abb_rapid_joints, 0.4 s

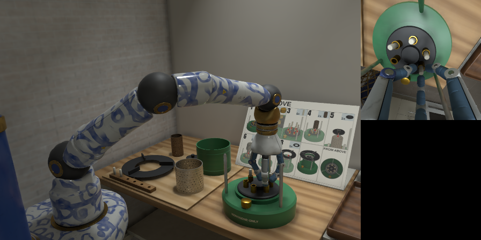R joints -94 -53 -125 73 -41 75 79, 372 -462 119, 1 2 -100, -36 -93 -2, 21, tips 0 -19 146, 16 9 146, -16 9 147. Torso joints 532. Base. Camera -467 -661 559, 84 48 -27, 48 -88 -7
MoveAbsJ [-94.5,-52.6,-125.5,73.1,-41.2,74.7,79.4], vmax, fine, tool0;
g_MoveTo 21.2;
Set_thumb [0.0,-18.6,146.2];
Set_index [16.3,9.3,146.3];
Set_middle [-15.9,9.3,146.6];
Set_torso [532.3];
Set_base [0.0,0.0,0.0];

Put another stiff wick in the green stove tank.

MoveAbsJ [-92.9,-47.1,-121.8,74.7,-38.4,78.9,78.3], vmax, fine, tool0;
g_MoveTo 22.7;
Set_thumb [0.0,-19.0,146.2];
Set_index [17.6,9.8,146.4];
Set_middle [-17.7,10.0,146.8];
Set_base [0.0,-0.2,0.0];
